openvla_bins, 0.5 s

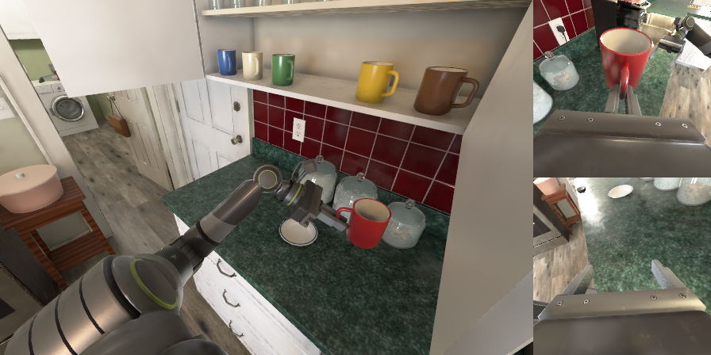R 420 396 404, -47 5 88, 86 -19 47, 101. L 180 110 551, 85 52 2, -32 54 -78, 10. Camera 678, 0 -83 -55

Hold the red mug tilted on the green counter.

100 123 158 153 114 109 234 169 215 129 129 177 160 0
